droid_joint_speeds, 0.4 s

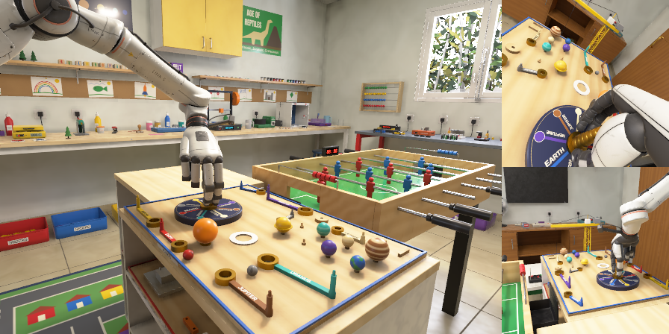R joints -17 45 74 -61 102 101, 662 54 842, -1 1 -100, -28 -96 -1, 33, tips 21 40 177, 34 93 178, 9 94 178, -14 57 92, -31 56 82. Torso joints 452. Base. Camera 292 -677 1101, 56 80 -21, 82 -57 2

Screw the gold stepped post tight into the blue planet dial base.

[-0.01, -0.62, 1.03, -0.11, -1.59, -0.35, 0.76, 0.000, 0.000, 0.000, 0.000, 0.000, 0.000, 0.000, 0.000, 0.000, 0.000, 0.000, 0.003, 0.001, -0.003, 0.006, 0.000, 0.000, 0.000, 0.000]
